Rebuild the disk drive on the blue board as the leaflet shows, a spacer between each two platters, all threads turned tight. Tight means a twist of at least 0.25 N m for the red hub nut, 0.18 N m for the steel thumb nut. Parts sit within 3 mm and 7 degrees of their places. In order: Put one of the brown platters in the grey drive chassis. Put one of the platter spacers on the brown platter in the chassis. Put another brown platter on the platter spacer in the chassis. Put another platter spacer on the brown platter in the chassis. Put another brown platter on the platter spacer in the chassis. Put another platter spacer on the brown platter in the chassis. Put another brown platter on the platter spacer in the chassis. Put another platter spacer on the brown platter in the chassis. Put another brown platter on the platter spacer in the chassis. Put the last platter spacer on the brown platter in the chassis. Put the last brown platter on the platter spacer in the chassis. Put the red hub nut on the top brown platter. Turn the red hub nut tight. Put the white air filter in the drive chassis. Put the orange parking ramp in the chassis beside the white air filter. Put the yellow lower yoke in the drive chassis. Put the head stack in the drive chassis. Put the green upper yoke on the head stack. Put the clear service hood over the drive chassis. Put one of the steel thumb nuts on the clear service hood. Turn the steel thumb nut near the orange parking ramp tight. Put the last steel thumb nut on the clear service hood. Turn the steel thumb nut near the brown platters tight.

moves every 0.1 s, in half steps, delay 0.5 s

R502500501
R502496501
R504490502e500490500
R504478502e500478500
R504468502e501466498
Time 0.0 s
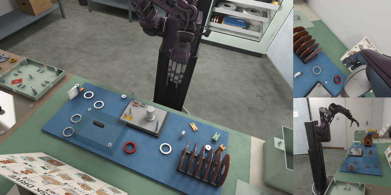C548 R536614390500600500475500403081t513490603i518589604m503590605r489590602l476588586e488560455

R503458499e500460500
R503450499e502456501
R502448501e501456503
R504454502e500458500
R502454501e500456500
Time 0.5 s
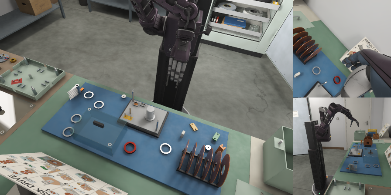C548 R536612390500600500475500403081t513490603i518589604m503590605r489590602l476588586e488558455

R502456501e500456500
R502456501e500456500
R504458502e500458500
R502460501e500458500
